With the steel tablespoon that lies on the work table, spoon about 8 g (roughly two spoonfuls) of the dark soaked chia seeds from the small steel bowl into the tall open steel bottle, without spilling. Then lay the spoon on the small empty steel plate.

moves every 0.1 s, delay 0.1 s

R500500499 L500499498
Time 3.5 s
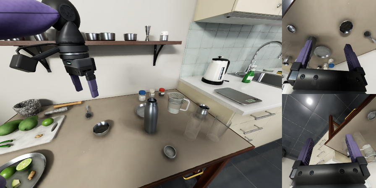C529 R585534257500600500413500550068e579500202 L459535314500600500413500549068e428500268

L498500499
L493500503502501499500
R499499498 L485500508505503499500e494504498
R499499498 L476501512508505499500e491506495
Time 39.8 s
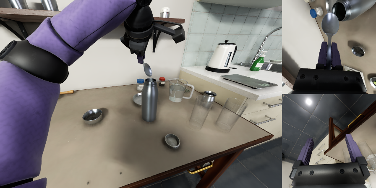C529 R581533250500600500413500550068e578501196 L500513338506574567475566429009e452509293

L489491503492495486500
L486494502493494486500
L478499500494493486500
L470503498494492487500e475510497
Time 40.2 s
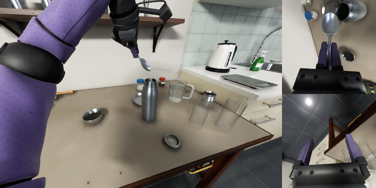C529 R581533251500600500413500550068e578501196 L496510340519579558495560420009e450510293

L464507497494492486500
L461510497494493485500
L459512497494493485500
L458515496494492486500
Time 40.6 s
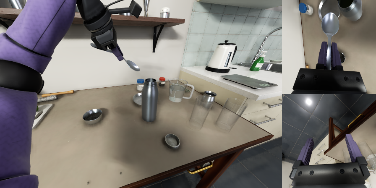C529 R581533251500600500413500550068e578501196 L481513340531579554517551416009e436517291

L457518495495492486500
L457520495496492485500
L458523496496492485500
L459526496496493486500
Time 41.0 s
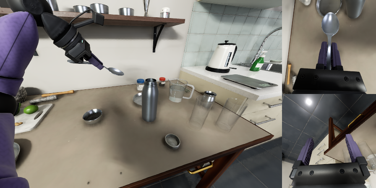C529 R581533251500600500413500550068e578501196 L462521338542574552538538416009e421529284

L460528495497493486500
L462530495498493486500
L465533494499493487500e486526471
L468535494499493487500e490526473
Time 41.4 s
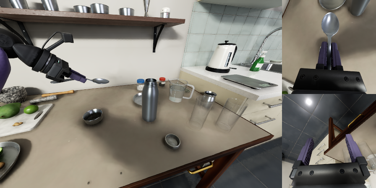C529 R581533251500600500413500550068e579501196 L444534337552566554554524419009e411542271

L470537495499493487500e494526475
L472539496499494488500e496521475
L476540496499494489500e499520479
L480538495500494489500
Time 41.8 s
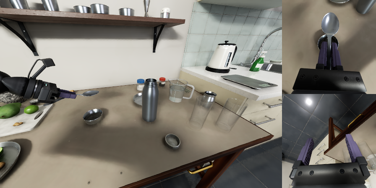C529 R581533251500600500413500550068e579501196 L429554335560554560567509426009e407556256

L486531496500495491500
L491522497500497495500
L495511498500499498500
hold
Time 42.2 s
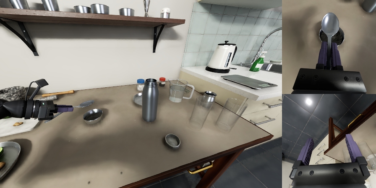C529 R582534251500600500413500550068e579501197 L423566334562546564572501430009e408561252

L501499499500500500500
L501499499
L500499498499500501500
L500501497495500505500
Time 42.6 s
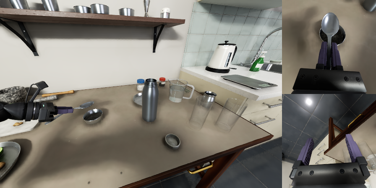C529 R582534251500600500413500550068e579501197 L423567334562546564572500430009e408561252

L500504497490500510500
L501505497488500512500
L501503497487500512500
L501501498487499513500
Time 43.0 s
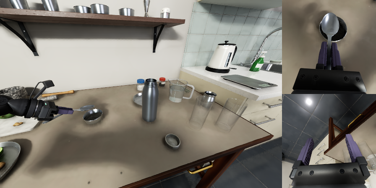C529 R582534251500600500413500550068e579501197 L423569333555562556572500430009e407556254

L502500499487499513500
L502498499487500513500e503487520
L501497500488500513500
L502496501488500512500
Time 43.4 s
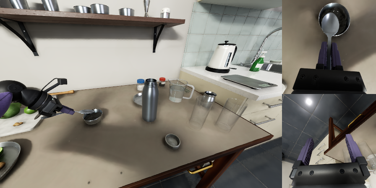C529 R581534251500600500413500550068e579501196 L423569333540582542572500431009e407549260

L503496501487500512500
L504496501487500513500
L504496501488500513500
L505498500488500512500
